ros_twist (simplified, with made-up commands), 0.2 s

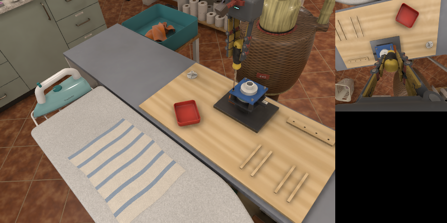R 548 -76 287, 0 0 -100, -48 -88 0, 30. Camera 1192 33 747, -56 -35 -75, -41 90 -12

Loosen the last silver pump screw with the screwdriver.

twist: {linear: {x: -0.006, y: 0.003, z: 0.003}, angular: {x: -0.01, y: 0.04, z: -2.04}}
gripper: {position: 0.022}
